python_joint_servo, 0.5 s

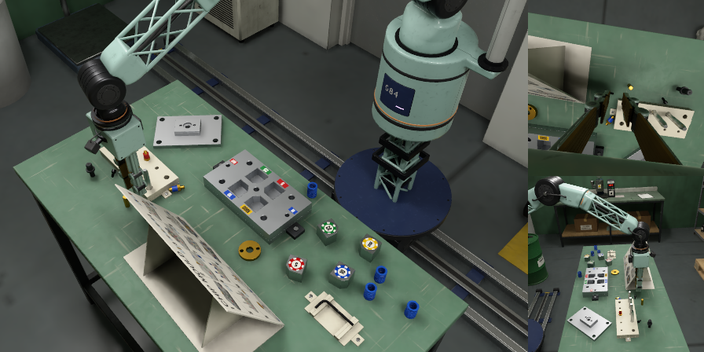R joints 11 61 59 0 61 -11, 1024 -191 114, -2 1 -100, 1 -100 -1, 32. Torso joints 167. Base. Camera 1390 741 1198, -44 -50 -75, -74 67 -1
arm.servo_j([0.192, 1.063, 1.037, 0.007, 1.059, -0.201])
arm.gripper.move(0.032)
torso.move(0.167)
base.move(0.000, 0.000, 0.000)

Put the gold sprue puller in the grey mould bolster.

arm.servo_j([0.223, 1.138, 0.945, -0.001, 1.057, -0.227])
